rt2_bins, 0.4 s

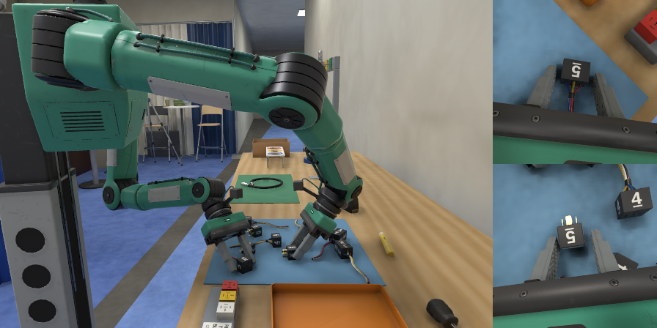R 522 -145 19, -57 2 -82, 4 100 0, 40. L 379 -179 16, 33 -62 -71, -89 -46 0, 46. Base. Camera 293 -905 415, 14 97 -21, 99 -15 -2

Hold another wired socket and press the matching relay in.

0 128 128 128 128 128 128 254 128 129 127 128 127 128 253 128 128 128
